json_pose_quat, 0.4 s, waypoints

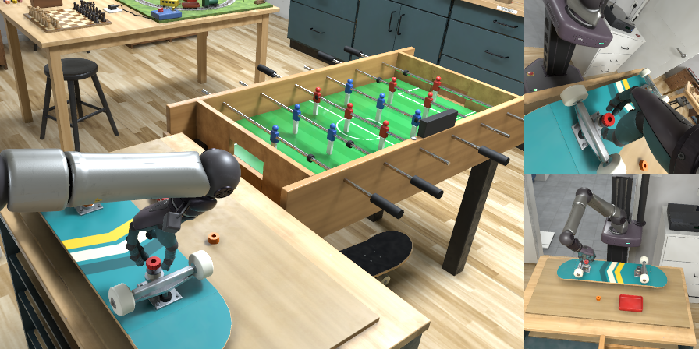R 501 -135 116, 0 0 -100, -59 81 0, 32, tips 15 23 125, 23 71 126, 6 70 126, -10 41 60, -21 40 55. Camera 196 -854 774, 51 69 -52, 82 -57 6
{"arm": {"position": [0.501, -0.135, 0.116], "rotation": [0.000, 0.309, -0.951, -0.002], "gripper": 0.032, "thumb": [0.015, 0.023, 0.125], "index": [0.023, 0.071, 0.126], "middle": [0.006, 0.070, 0.126], "ring": [-0.010, 0.041, 0.060], "little": [-0.021, 0.040, 0.055]}}

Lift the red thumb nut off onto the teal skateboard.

{"arm": {"position": [0.500, -0.136, 0.116], "rotation": [0.002, -0.184, -0.983, 0.000], "gripper": 0.031, "thumb": [0.015, 0.024, 0.125], "index": [0.024, 0.070, 0.126], "middle": [0.007, 0.070, 0.125], "ring": [-0.010, 0.041, 0.065], "little": [-0.021, 0.040, 0.059]}}
